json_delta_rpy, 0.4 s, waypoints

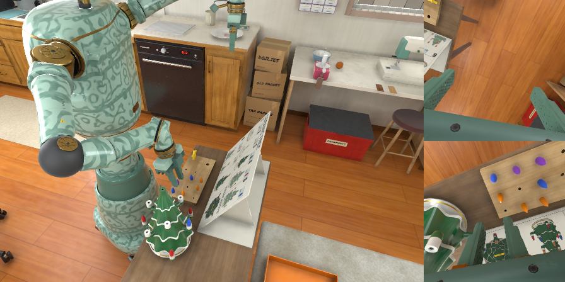R 389 -274 118, 25 -7 -97, 28 96 0, 27. L 517 230 429, 0 0 -100, 0 100 0, 110. Base. Camera 585 -862 824, -10 75 -65, 99 15 2

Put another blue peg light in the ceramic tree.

{"right": {"position": {"x": -34.4, "y": 23.8, "z": -50.4}, "rotation": {"roll": -2.1, "pitch": -8.7, "yaw": -4.6}}, "left": {"position": {"x": 0.2, "y": 0.1, "z": -0.2}}, "base": {"forward": 0.0, "left": 0.1, "turn_left": 0.0}}
